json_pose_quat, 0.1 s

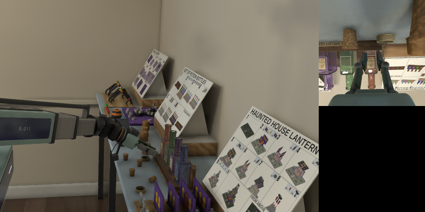R 645 497 851, 88 0 -48, 0 100 0, 26. Base. Camera 315 -989 1429, 22 94 -25, 98 -21 5
{"arm": {"position": [0.645, 0.497, 0.851], "rotation": [0.509, -0.001, 0.861, -0.001], "gripper": 0.026}, "base": [0.000, 0.000, 0.000]}

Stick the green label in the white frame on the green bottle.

{"arm": {"position": [0.604, 0.543, 0.870], "rotation": [0.438, 0.011, 0.899, -0.004], "gripper": 0.042}}
